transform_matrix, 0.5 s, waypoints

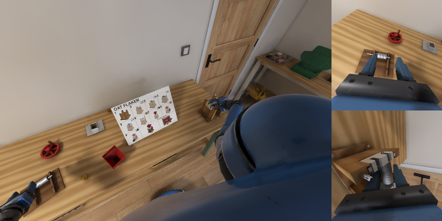R 506 -688 128, 78 -3 -63, 63 -1 78, 37. L 479 488 185, 80 18 -58, 22 -97 0, 52. Base. Camera 97 -37 864, 55 -30 -78, -48 -88 0
right matrix: 0.026 0.628 0.778 0.506 1.000 -0.007 -0.028 -0.688 -0.012 0.778 -0.628 0.128; gripper: 0.037
left matrix: 0.562 0.223 0.797 0.479 0.129 -0.975 0.181 0.488 0.817 0.001 -0.577 0.185; gripper: 0.052
base: 0.000 0.000 0.000

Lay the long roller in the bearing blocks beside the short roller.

right matrix: 0.026 0.629 0.777 0.489 1.000 -0.007 -0.028 -0.687 -0.012 0.778 -0.628 0.141
left matrix: 0.606 0.170 0.777 0.488 0.053 -0.983 0.173 0.491 0.794 -0.063 -0.605 0.174
